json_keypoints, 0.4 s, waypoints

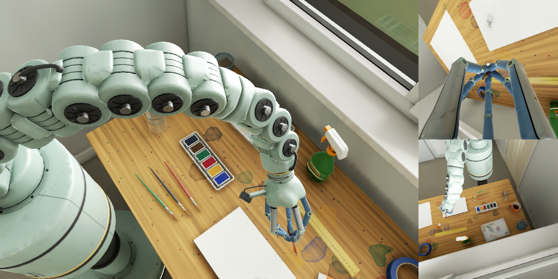R 49 -638 170, -45 -31 -83, 77 -61 -18, 4, tips 0 -6 191, 7 -2 192, 6 8 190, -5 7 190, -7 -2 191. Camera -154 -458 975, 49 8 -87, 16 -99 0
{"arm": {"points": [102.8, -599.7, 270.0, 39.4, -630.2, 172.0, 57.7, -644.8, 167.6], "thumb": [0.0, -6.4, 190.7], "index": [6.9, -2.3, 191.6], "middle": [5.7, 7.9, 189.8], "ring": [-4.8, 6.6, 190.4], "little": [-6.5, -2.1, 191.4]}}

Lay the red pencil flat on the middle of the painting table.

{"arm": {"points": [109.2, -598.7, 226.9, 46.4, -629.7, 128.9, 61.2, -642.6, 125.5], "thumb": [0.0, 4.1, 185.8], "index": [-9.5, 3.3, 183.7], "middle": [-3.3, 0.9, 184.8], "ring": [1.2, -7.4, 184.4], "little": [9.3, 3.5, 183.3]}}
